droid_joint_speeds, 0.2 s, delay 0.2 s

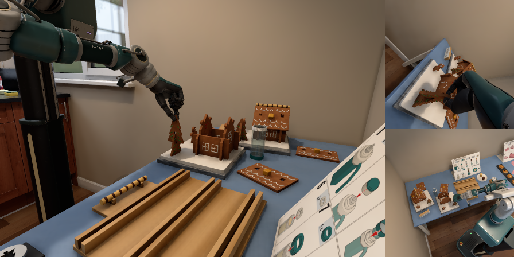R joints 42 53 -74 120 26 -45 3, 472 -70 161, 41 -13 -90, 40 92 5, 0, tips 15 37 124, 17 55 125, 6 45 63, -10 43 56, -22 42 51. Torso joints 844. Base. Camera 622 -772 308, -12 96 -25, 99 13 2

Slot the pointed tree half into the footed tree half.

[-0.01, 0.00, 0.00, -0.02, -0.01, 0.02, 0.00, 1.00, 0.000, 0.000, 0.000, 0.000, 0.000, 0.000, 0.000, 0.000, 0.000, 0.000, 0.000, 0.000, 0.000, 0.000, 0.000, 0.000, 0.000, 0.000, 0.00]
